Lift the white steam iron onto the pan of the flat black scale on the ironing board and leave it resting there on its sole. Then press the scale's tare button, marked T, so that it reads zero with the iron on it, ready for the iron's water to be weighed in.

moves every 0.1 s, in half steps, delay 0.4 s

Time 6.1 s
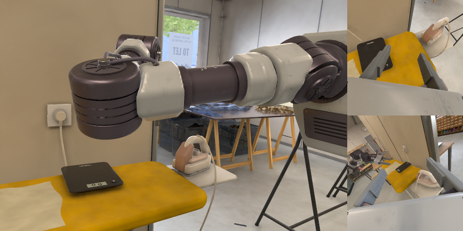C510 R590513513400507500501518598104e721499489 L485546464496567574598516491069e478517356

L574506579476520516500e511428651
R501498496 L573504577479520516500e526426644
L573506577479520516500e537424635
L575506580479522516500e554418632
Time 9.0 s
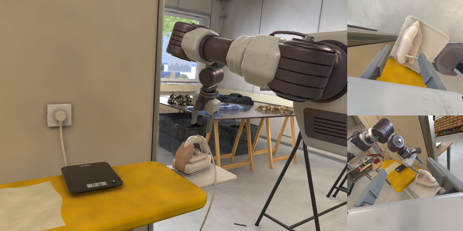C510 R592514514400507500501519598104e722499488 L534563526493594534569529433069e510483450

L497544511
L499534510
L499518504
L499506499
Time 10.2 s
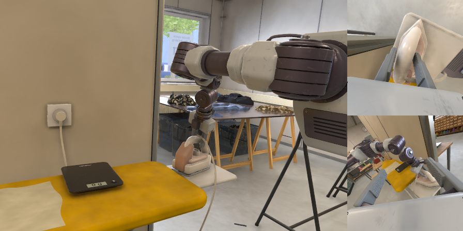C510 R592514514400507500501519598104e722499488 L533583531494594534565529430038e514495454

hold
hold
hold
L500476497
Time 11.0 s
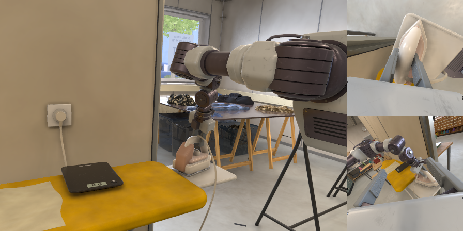C510 R592514514400507500501519598104e722499488 L533583531495594534564529429031e514495454

L458400474499492501500
L431432462500486503500
L407458453500482503500
L394478446499480501500
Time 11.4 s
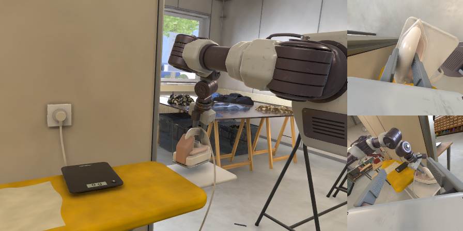C510 R592514514400507500501519598104e722499488 L532568531496594534565529430031e512484451

L395488442499480501500
L398490442499478501500
L400490443499478501500
L400488443499478501500
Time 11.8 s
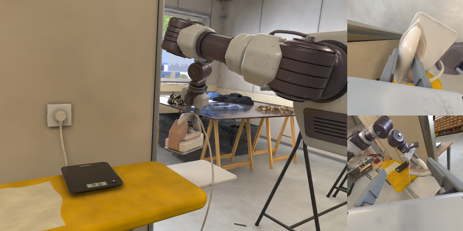C510 R592514514400507500501519598104e722499488 L520557525492594534571529436031e505480445

L398490442499480501500
L395492442497480503500
L395492442497478503500
L398490442499478501500
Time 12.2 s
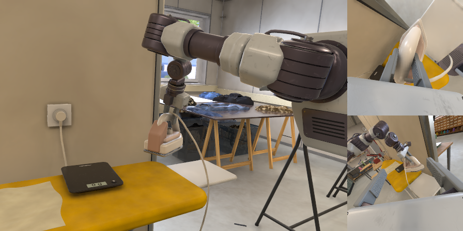C510 R592514514400507500501519598104e722498488 L495557513487594532581529449031e492480431

L400490443499478501500
L400490443497478500500
L402490443497480500500
L401490444499480501500
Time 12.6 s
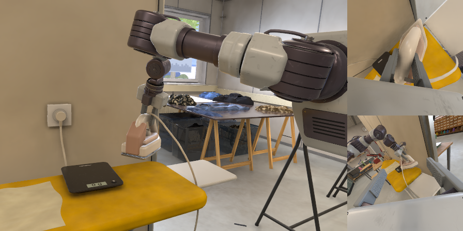C510 R592514514400507500501519598104e722499488 L476557503482594529587529460031e486481423

L404492444499480501500
L408500446499480501500
L421510452497484500500
L444524463496488502500
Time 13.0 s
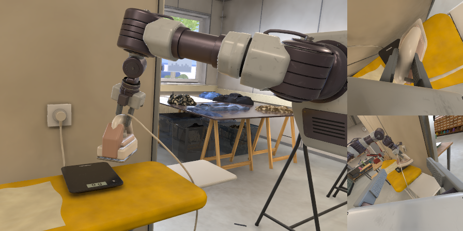C510 R592514514400507500501519598104e722499488 L453557491478594526593529476031e481482414

L470530477497492503500
L491518489
L501500493
hold
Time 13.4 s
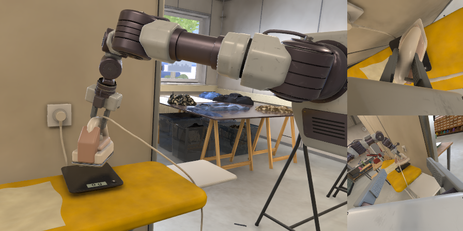C510 R592514514400507500501519598104e722499488 L435559483475594523595528487031e480484412

hold
hold
hold
hold
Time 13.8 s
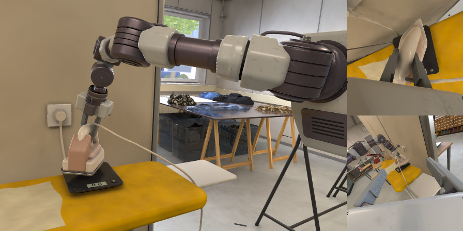C510 R591514514400507500501519598104e722499488 L430565480473594522595529490031e480487412

L507490496
hold
hold
L506490494
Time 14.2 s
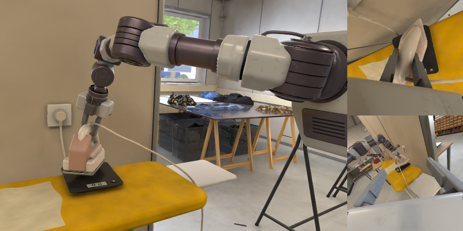C510 R592514514400507500501519598104e722499488 L431565480473594522595529490031e480487412

hold
hold
hold
hold
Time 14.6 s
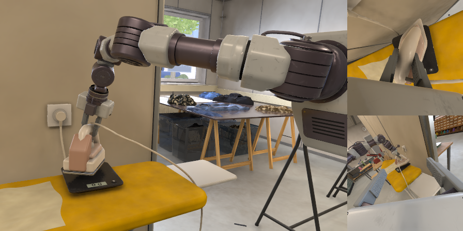C510 R592514514400507500501519598104e722499488 L431565480473594522595529490031e480487412

hold
hold
hold
hold
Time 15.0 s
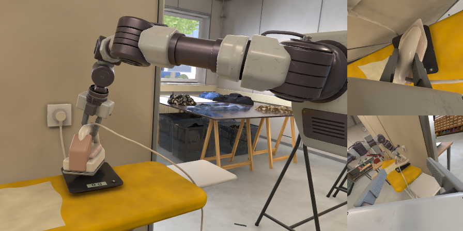C510 R592514514400507500501519598104e722499488 L431565480473594522595529490031e480487412

hold
hold
hold
hold
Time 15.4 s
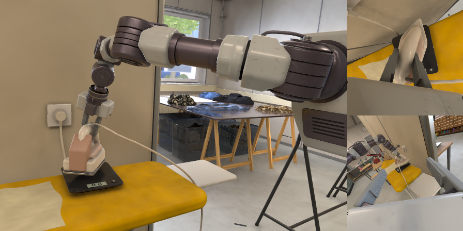C510 R592514514400507500501519598104e722499488 L431565480473594522595529490031e480487412

hold
hold
hold
L506504494
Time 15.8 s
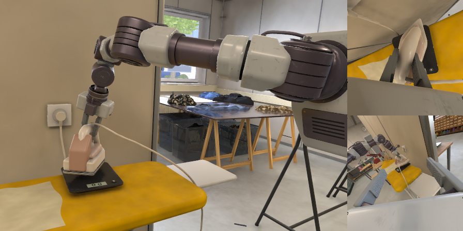C510 R592514514400507500501519598104e722499488 L431565480473594522595529490031e480487412

L506516494
L506522494
L504516498
L506514497
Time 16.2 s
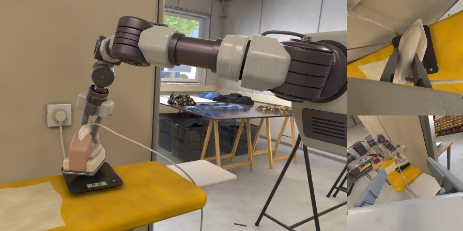C510 R592514514400507500501519598104e722498488 L431565480473594522595529490031e480487412

L507508496
L506502494
hold
hold
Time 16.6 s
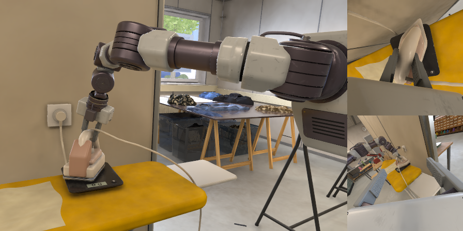C510 R592514514400507500501519598104e722499488 L431570480473594522595529490031e480490412

hold
L500500497
hold
hold
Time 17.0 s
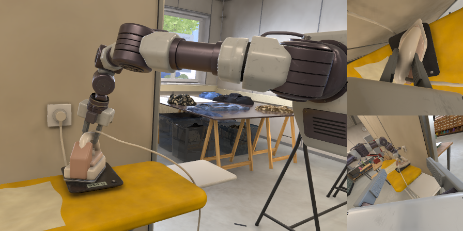C510 R592514514400507500501519598104e722498488 L432571480474594521595529490031e480491413

hold
hold
L501496496
L500500497503500500524
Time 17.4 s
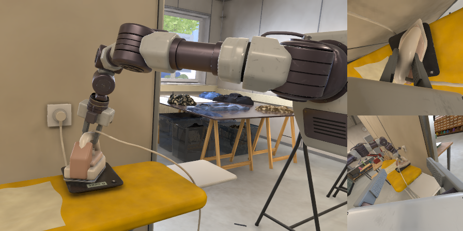C510 R592514514400507500501519598104e722499488 L432571480474594521595529490031e480491413

hold
hold
L503500497
hold
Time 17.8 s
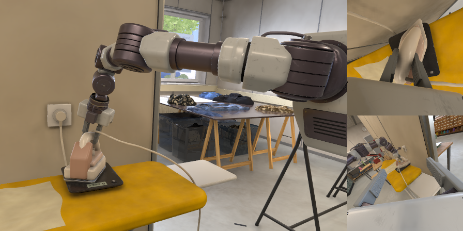C510 R592514514400507500501519598104e722499488 L432571480474594521595529490031e480491413

hold
L503494497500500500540
L508474491500500500540
L515448487501500501540
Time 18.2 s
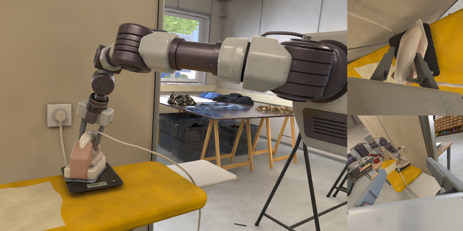C510 R592514514400507500501519598104e722499488 L431571480474594522595529490054e480491413

L522424480501500501540e495454470
L528414474501498499534e498448470
L530424468506486497500e496456463
L530444463508474497500e495466456
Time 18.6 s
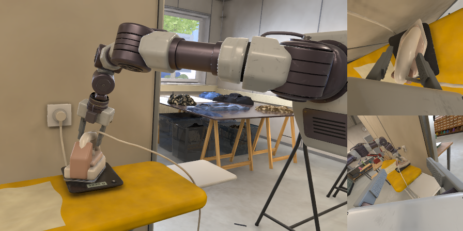C510 R592514514400507500501519598104e722499488 L432570480474594521595529490061e479490412

L527468460510466496500e493480455
L525486463511464494500e495484462
L522496466511462494500e496490463
L522498468513462495500e495498468
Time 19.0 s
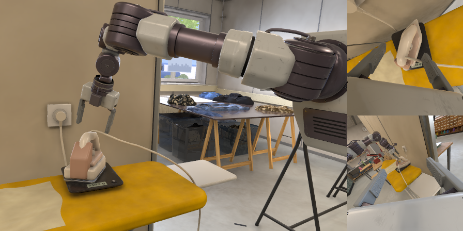C510 R592514514400507500501519598104e722498488 L437554475473594523596529494096e478481403

L522502466513462495500e495502468
L522504466514464494500e496498469
L522510463514464494500e498498470
L520512464513464495500
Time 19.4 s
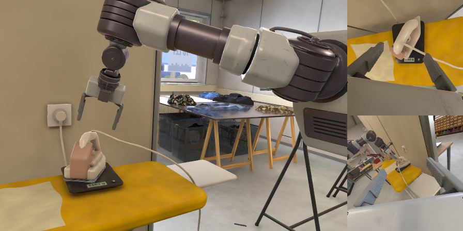C510 R592514514400507500501519598104e722499488 L443550467470593523594525525103e476477391

L520518464513462495500
L520526464511462494500
L520540461511462494500
L517552461513464495500
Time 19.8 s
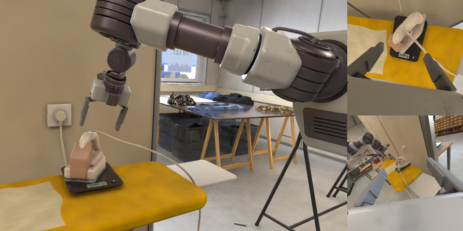C510 R592514514400507500501519598104e722499488 L446551461467591524586519547103e476476385

L513566463513468495500
L512580464510472496500
L509588467508476497500
L506588470507480498500
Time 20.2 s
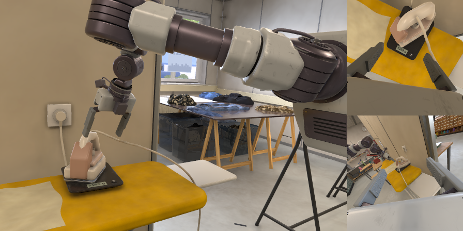C510 R592514514400507500501519598104e722499488 L450557453464591522570511570103e475480380

L507576476506484497500
L505558480504488498500
L504532487503492500500
hold
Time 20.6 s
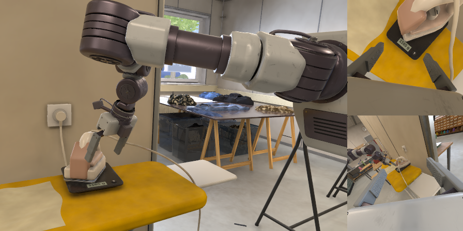C510 R592514514400507500501519598104e722499488 L453575446461590521552503585103e473491375

hold
hold
hold
hold
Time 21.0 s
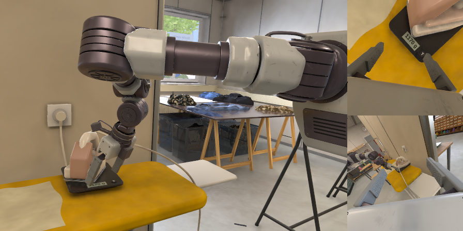C510 R592514514400507500501519598104e722499488 L453586443461590520546501589103e473495375

L497498500
hold
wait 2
L496514504
L489530512
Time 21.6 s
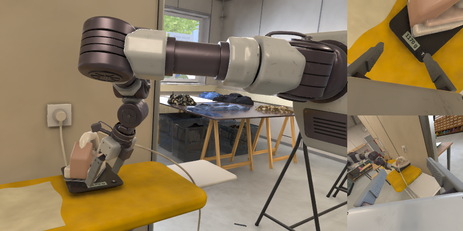C510 R592514514400507500501519598104e722499488 L453586443461590520546500589103e473495375

L488538510
L493536507
L497530503
L499522499
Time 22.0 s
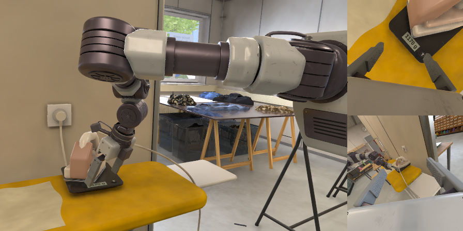C510 R592514514400507500501519598104e722499488 L453587443461590520546500589103e473495375

hold
hold
hold
L501490496
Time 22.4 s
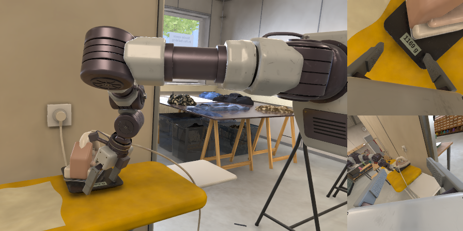C510 R592514514400507500501519598104e722499488 L451594446461590520546500589103e473499378

L506464494
L515436490497500500500
L526418484e502456486
L532416481e502460486
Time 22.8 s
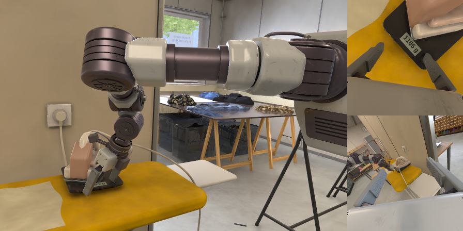C510 R592514514400507500501519598104e722499488 L451594446461589522546499589103e473499377

L531420482e503466489
L524436487e503474494
L515454490e503476497
L510474493
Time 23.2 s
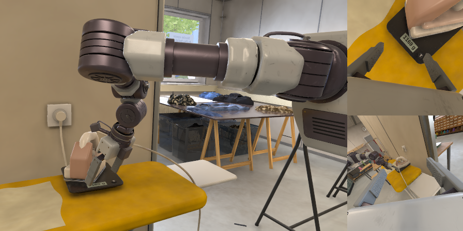C510 R592513514400507500501519598104e722499488 L454581444461590521546500589103e473492374

L504490496
hold
hold
hold
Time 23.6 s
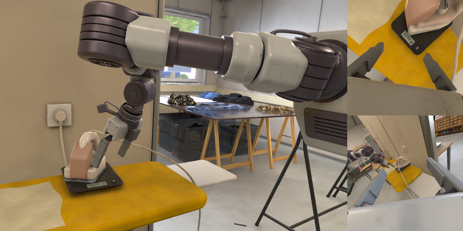C510 R592514514400507500501519598104e722499488 L458570442461590520546500589103e474488372

hold
L503500497
hold
hold
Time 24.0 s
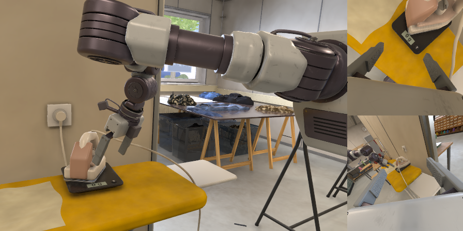C510 R592514514400507500501519598104e722499488 L459569441461590520546500589103e474487372

hold
hold
hold
hold
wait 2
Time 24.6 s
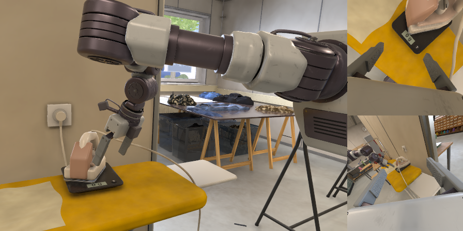C510 R592514514400507500501519598104e722499488 L459569441461590520546500589103e474488372

hold
hold
hold
hold
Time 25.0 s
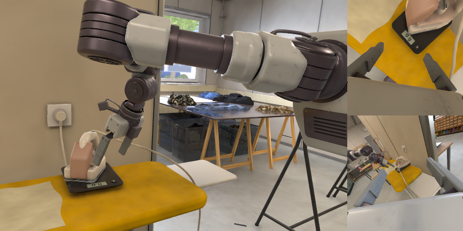C510 R592514514400507500501519598104e722499488 L459569441461590520546500589103e474488372

done
